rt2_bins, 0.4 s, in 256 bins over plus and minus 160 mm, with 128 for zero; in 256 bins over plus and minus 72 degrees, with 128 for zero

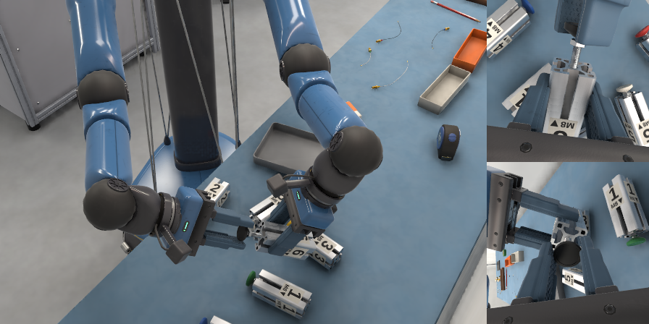R 745 31 163, 0 87 -50, 47 -44 -76, 29. L 744 92 134, -1 -50 -86, -100 0 0, 40. Camera 1245 -43 870, -68 11 -73, 16 99 0

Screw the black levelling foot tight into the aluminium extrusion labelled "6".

0 128 127 128 128 129 128 160 128 128 128 128 128 128 174
